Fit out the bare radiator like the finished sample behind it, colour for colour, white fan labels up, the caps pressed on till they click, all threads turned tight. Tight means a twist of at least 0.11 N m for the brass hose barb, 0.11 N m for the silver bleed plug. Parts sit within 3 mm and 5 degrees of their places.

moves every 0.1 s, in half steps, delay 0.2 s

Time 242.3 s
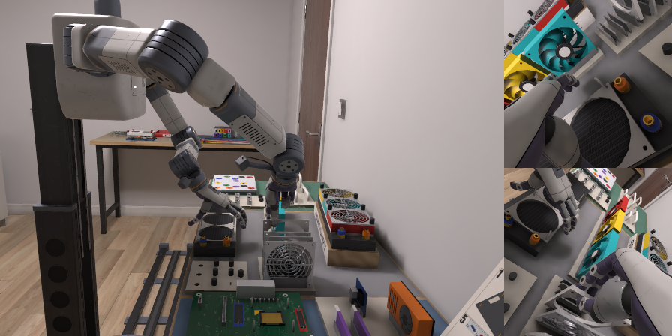C513 R512588480500600500497500600002t515538624i524554626m506555625r491540560l479539555e460492422 L473611523500600502400500502096t515535607i521371608m504371609r487370605l469376585e438561606

R479418531522500501500 L533408525470498499500e511478560
R470434545530500501500 L537410528466498499500e505476566
R466450551536500500500r499501499l500501499 L537410530464496500500e501474564
R464460554538500502500 L537410528464496500500
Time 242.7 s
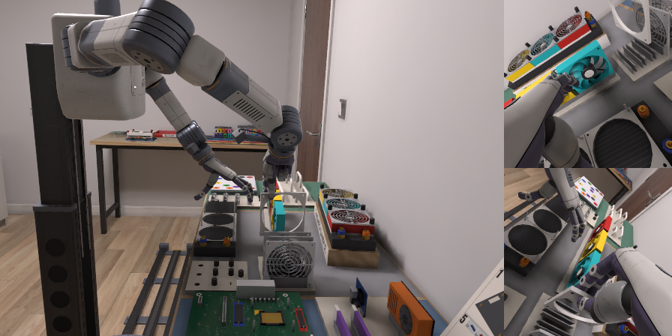C513 R508571487500599514497486599002t514538624i524554626m506555625r491540558l479539553e454487416 L480590527500598482400501501096t515536607i521371608m504371609r487370605l469375584e440556618

R464462552538500502500 L539412528466498499500
R466462551538500502500r500501499l500501499 L539414528466498499500
R464464554538500500500 L539412528464498500500e496470554
R464464556538500500500 L537412528462498500500e496468552
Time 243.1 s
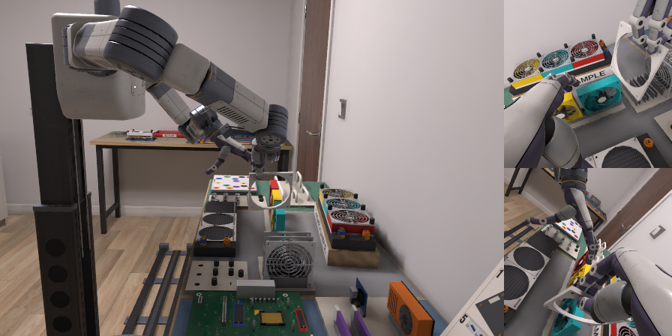C513 R501562499499592540497460591002t514538624i524554626m506555625r490541557l479541552e448493412 L488571533502590457400501499096t515536607i521371608m504371609r487370605l469376584e439551630

R464464556538500500500r500502499l500501499 L537416526464498500500e494472546
R466464553536498500500 L534434511466498499500e493486524
R468468547534498501500 L532460493470496499500e494500504
R479482529522500501500 L521500473482498501500
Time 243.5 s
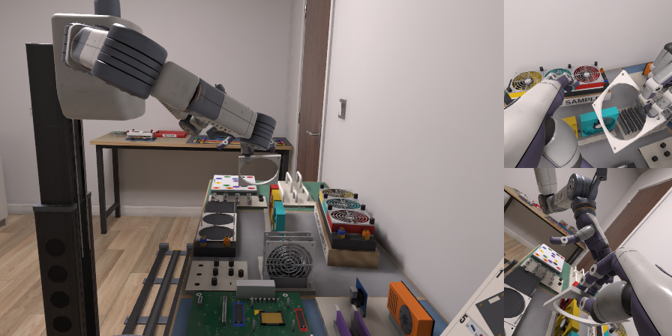C513 R493553512498577563497437577002t514538624i524554626m506555625r490543556l478542551e445500410 L496553536503576435400501497096t515536607i521371608m504371609r487370605l469376584e438546639

L508526462
R500498500 L503526472
L500510490
hold
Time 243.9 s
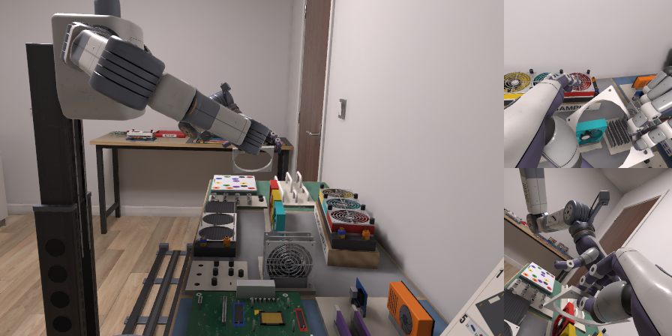C513 R490551515498571570497429571002t514538624i524554626m506555625r490543555l478542551e444503410 L499555530503571429400500496096t515536607i521371608m504371609r487370605l469376584e438549635

hold
hold
hold
L499512488494494492500t500495505i500506505m500504504r500504504l502504505
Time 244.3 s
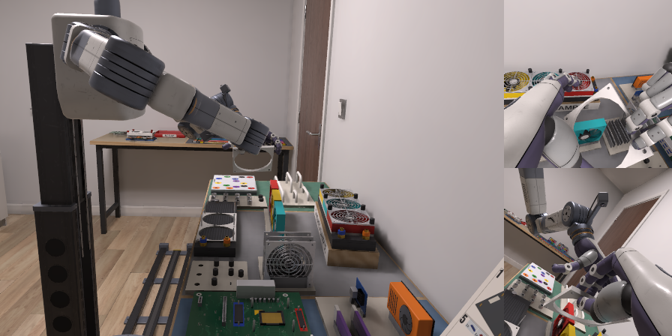C513 R490551516498571570497430571002t514538624i524554626m506555625r490543555l478542551e444503410 L498555531503571429400501496096t515536607i521371608m504371609r487370605l469376584e438549635

L499524478487490487500
L499530470490492488500t500495504i500507505m500505504r500504504l502505505
L503528470t500497502i500506504m500505504r500505504l501505505
L503518480t500498502i500506504m500505504r500505504l501504504
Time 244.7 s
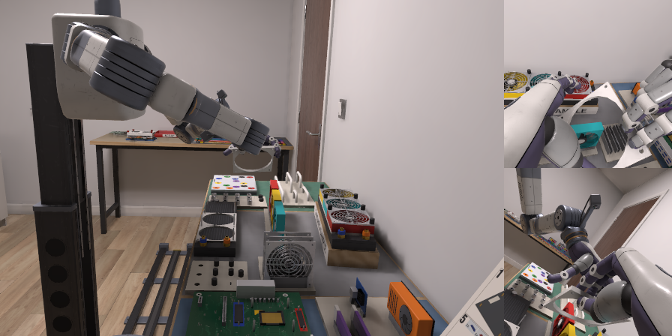C513 R490551516498571570497430571002t514538624i524554626m506555625r490543555l478542551e444503410 L499559526511566426401507491096t515531612i521377613m504375613r487374609l471380590e433555631

R502502500 Lt500500501i500505504m500505504r500505504l500503503
Lt500504497i500504503m500505504r500505504l500504504
Li500505503m500505503r500505504l500505504
Li500506503m500505503r500506504l500505504
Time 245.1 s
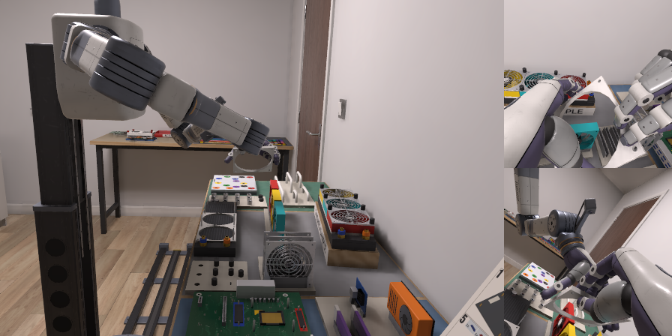C513 R490551516498571570497430571002t514538624i524554626m506555625r490543555l478542551e445503410 L499561524512566425401507491096t515530613i521384618m504381618r487381614l472385594e432557628

Li500501500m500505503r500506504l500505503
Lm500505503r500506503l500505504
Lm500505503r500506503l500505504
Li500499500m500505503r500506502l500505503
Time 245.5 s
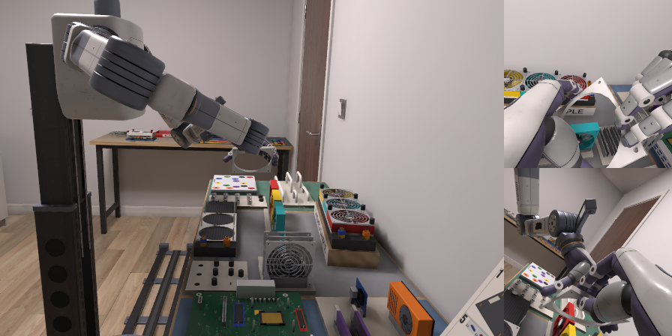C513 R490551516498571570497430571002t515538624i524554626m506555625r490543555l478542551e444503410 L499561524512566426401507491096t515533610i521386619m504388622r488388619l472392599e432557628

Li500498499m500505502r500501500l500505503
Lm500505501
Lt500496502i500502501m500501500r501500500l500499499
Lt500493504i500505502m500501500
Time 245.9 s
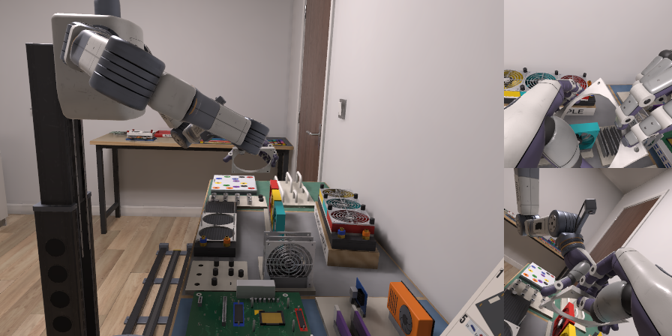C513 R490551516498571570497430571002t515538624i524554626m506555625r490543555l478542551e444503410 L499561524512566426401507491096t515533610i521384618m504392624r487390620l472398603e432557628

Lt500491505i500506502m500503500
Lt500493504i500504502r500501500
Lt500494503i500505502m500505501l500501501
Lt500495503i500506503m501506502
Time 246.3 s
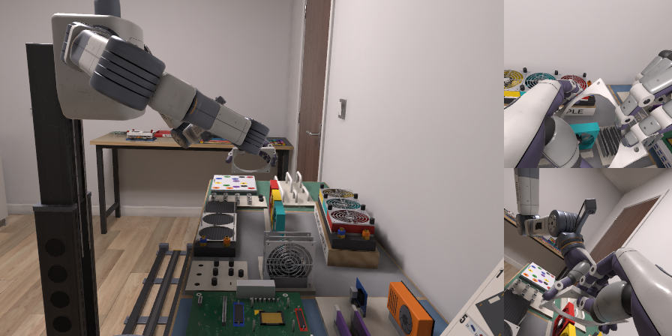C513 R490551516498571570497430571002t515538624i524554626m506555625r490543555l478542551e444503410 L499561524512566426401507491096t515524616i521389620m504392624r488391620l472396602e432557628

Li500507503m501507502l500502502
Li500507503
hold
Lt500497501
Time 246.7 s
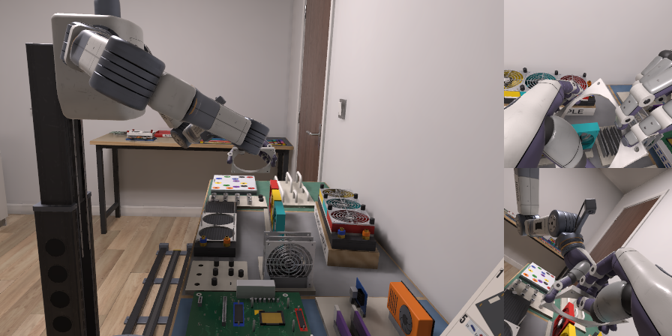C513 R490551516498571570497430571002t515538624i524554626m506555625r490543555l478542551e444503410 L499561524512566425401507491096t515522617i521389621m504393625r488391620l471398604e432557628

hold
Rt501511497i498493498m500495498
Rt500502500i500499500m500499500
Rt500498500i500502500m500502500
Rt500497500i500504500m500504500
Rt500493499i501510499m500508500r500499501l500499501
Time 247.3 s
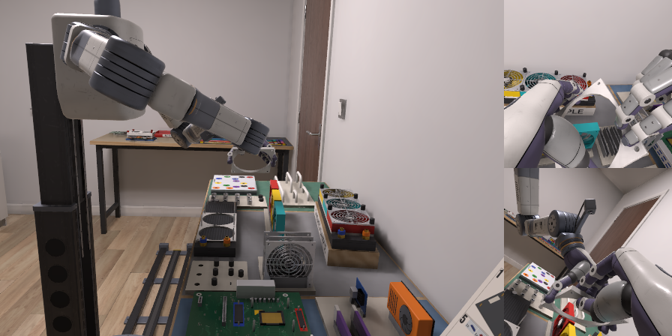C513 R490551516498571570497430571004t515536625i525555626m506556625r490543555l478542551e444503410 L499561524512566425401507491096t515522617i521389621m504393625r488391620l472398604e432557629

Rt500481499i500517500m500518500r500499502
Rt500484499i499516499m500514500r500498506l501498505 Lt499498500m500507501
Rt500491500r500499504l501499504
Rt500499500r500499506l501499506
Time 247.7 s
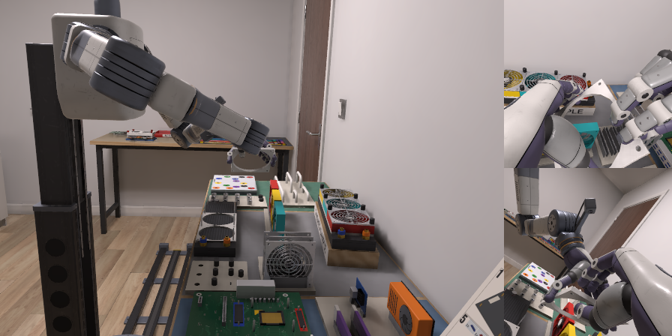C513 R490551516498571570497430571036t515520624i525571626m506572625r490542558l478541553e445503410 L499561524512566425401507491096t516522617i521389621m504393625r488391620l472398604e432557628

Ri500501500r500499505
R500494494m501500500l500499503 Lt497499500i500508503
R499480480
R503468470500502502500r500500501l500500501 L494506510504500500500
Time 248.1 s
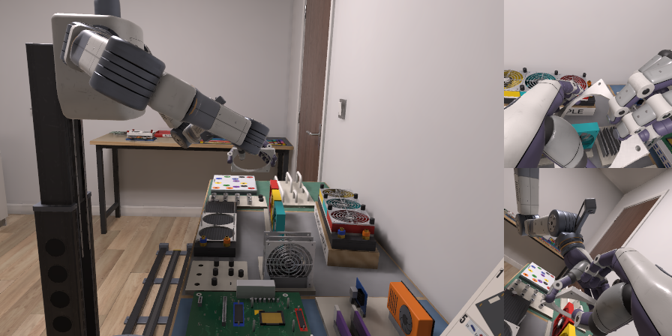C513 R490550515498571570497430571040t515519624i524575625m506574625r490540565l479539559e444503410 L499561524512566425401507491096t516522617i521389621m504393625r488391620l472398604e432557628

R507466474498508504500 L482522537516502501500
R510476492494516506500 L470538559526502503500
R515496523488526510500 L465544574530500505500e482474557
R520516547487532513500 L465548578532500505500
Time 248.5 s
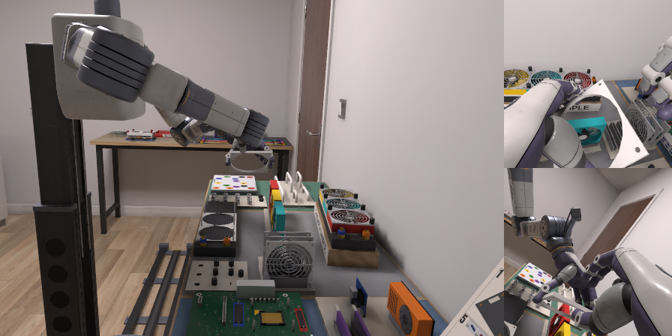C513 R492544511500572569503431572040t515519624i524574625m507574625r490540566l479539559e440499407 L496566531511573433401507492096t515522617i522389621m504393625r488391620l472398604e430555634

R522524555487532513500 L467548577532502505500
R522524553487532513500 L465548576532502505500
R520524553487532513500 L463548574532502505500
R520524553487534513500 L463548574534502505500
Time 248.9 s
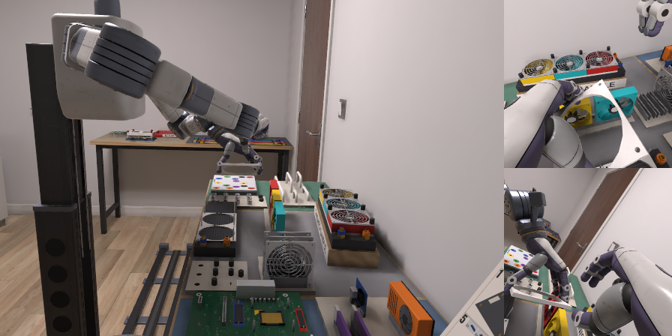C513 R497549521508579560527440575040t515519624i524574625m507574625r490540566l479539560e445498410 L488577548508587452400506494096t515522617i522389621m504393625r488391620l472398604e425549645

R520522555487534513500 L463548574534502505500e480472537
R522522555487534513500 L465550574532500505500e479474535
R522524557487534513500 L465550576532500505500
R522526555487534513500 L465552576532502507500
